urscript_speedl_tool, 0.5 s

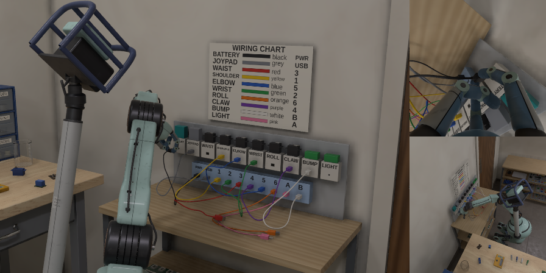R -133 482 1898, 31 83 46, 46 -56 69, 21, tips 0 28 100, 12 3 143, -15 2 144. Base. Camera 652, 0 22 98, 100 -1 0

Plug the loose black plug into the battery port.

speedl(in_tool([0.000, 0.002, 0.004, 0.00, 0.00, 0.00]), a=5)
rq_move(245)
set_thumb([0.000, 0.000, 0.000])
set_index([0.000, -0.008, -0.002])
set_middle([0.006, -0.002, -0.004])
set_base([0.000, 0.000, 0.000])
